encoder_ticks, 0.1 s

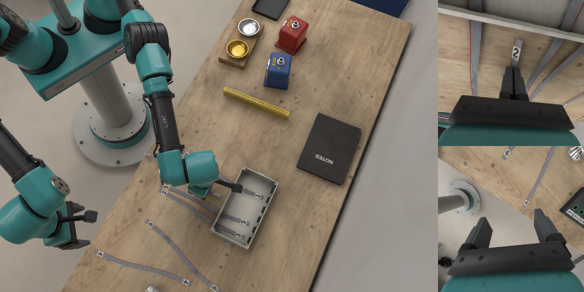R joints 2 41 68 -4 65 -70, 738 -336 172, 11 28 -95, 92 -38 -1, 80. L joints -20 75 39 -20 74 51, 818 -1 17, -1 0 -100, 40 -92 -1, 2. Camera 1109 -176 1144, -30 24 -92, 63 78 0
2074,2512,2820,2007,2790,1257,80,1823,2906,2497,1826,2887,2623,2

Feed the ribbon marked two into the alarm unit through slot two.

2075,2512,2820,2007,2790,1257,80,1818,2932,2448,1829,2910,2624,5
